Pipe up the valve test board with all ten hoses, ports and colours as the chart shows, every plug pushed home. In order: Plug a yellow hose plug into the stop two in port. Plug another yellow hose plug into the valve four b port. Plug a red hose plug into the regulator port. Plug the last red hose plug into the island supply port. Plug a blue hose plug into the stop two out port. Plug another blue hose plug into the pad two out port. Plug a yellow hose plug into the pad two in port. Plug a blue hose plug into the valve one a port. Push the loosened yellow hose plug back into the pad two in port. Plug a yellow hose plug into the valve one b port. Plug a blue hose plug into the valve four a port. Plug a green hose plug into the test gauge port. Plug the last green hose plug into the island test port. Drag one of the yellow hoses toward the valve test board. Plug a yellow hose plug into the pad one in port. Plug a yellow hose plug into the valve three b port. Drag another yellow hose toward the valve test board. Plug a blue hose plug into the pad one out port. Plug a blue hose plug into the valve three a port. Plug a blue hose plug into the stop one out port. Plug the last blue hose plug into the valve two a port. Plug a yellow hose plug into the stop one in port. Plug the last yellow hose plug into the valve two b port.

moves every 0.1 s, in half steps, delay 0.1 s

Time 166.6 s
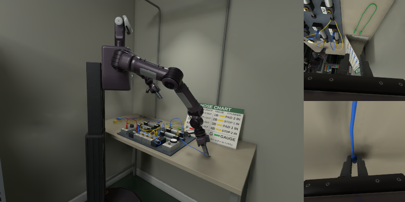C509 R591619468534593485540500592012e526502444 L527554618557571458560499580023e418469647

R563498488500494500500
R557500488500494500500
R547502489
R537502491500496498500e483548586
R525500493e480544577
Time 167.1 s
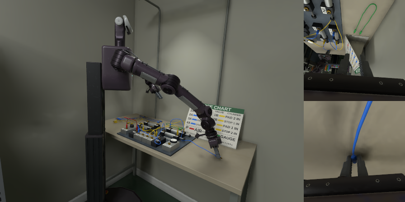C509 R609620465534593487535500594012e525510459 L527554618557571458560499580023e418469647

R514498497502498498510e478540555
R504498499502500500504e485526529
R497498494500500498500e495508507
R492504489497500492500e511484474
R492500491494502487500e518466444
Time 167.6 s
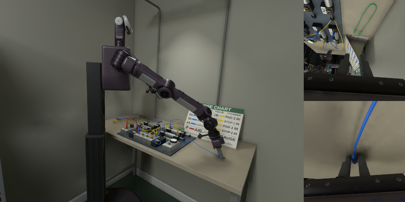C509 R613620466536592488533499594021e521518471 L527554618557571458560499580023e418469647

R495498493492500481500e514470432
R499496496488500468500
R499494496484500456500
R498494498483500452500e486518468
R498494498485500454500
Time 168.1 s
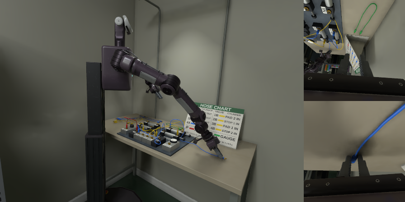C509 R613620465561576478533500594016e525511454 L527554617557571458560499580023e418469647

R495498497488500466500
R498500498492500479500
Re491518506
R498502498
hold
